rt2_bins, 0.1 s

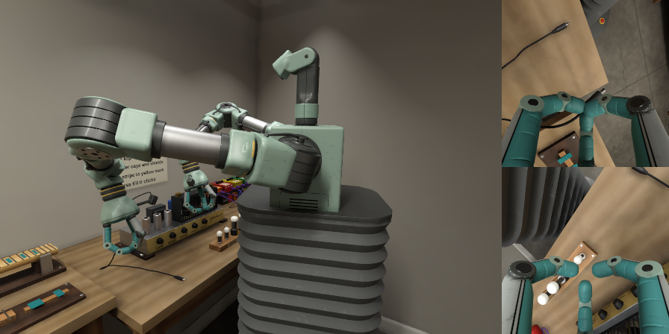R 374 -83 157, -34 7 -94, 91 -20 -35, 20, tips 0 -18 133, 16 9 132, -15 9 133. L 457 208 135, -34 7 -94, -92 20 34, 1, tips 0 6 128, 8 -4 131, -9 -4 132. Base. Camera 4 780 482, 22 -96 -17, -97 -23 1

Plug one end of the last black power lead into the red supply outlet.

0 133 143 124 128 128 128 219 128 128 128 128 128 128 128 128 128 138 141 133 128 128 128 255 128 128 128 128 128 128 128 128 128 128 128 128
